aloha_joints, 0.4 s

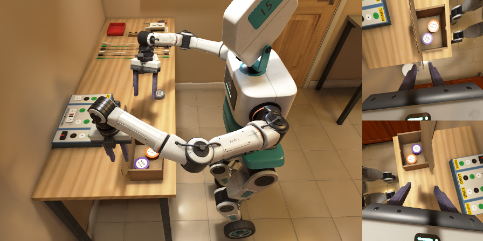R joints 83 40 -60 94 -86 94 -15, 512 -133 209, 11 37 -92, 93 -36 -3, 79. L joints 100 28 -77 54 -90 108 -65, 589 243 234, 0 -6 -100, -100 6 0, 40. Torso joints 356. Base. Camera 397 791 990, -4 -69 -73, -100 7 -1
[1.745, 0.486, -1.351, 0.944, -1.566, 1.882, -1.141, 0.31, 1.449, 0.701, -1.055, 1.639, -1.499, 1.638, -0.261, 0.62, 0.356, 0.000, 0.000, 0.000]

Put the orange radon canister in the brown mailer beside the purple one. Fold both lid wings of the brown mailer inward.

[1.745, 0.485, -1.351, 0.944, -1.566, 1.883, -1.141, 0.31, 1.495, 0.455, -1.076, 1.218, -1.490, 1.649, -0.727, 0.62, 0.356, 0.000, 0.000, 0.000]
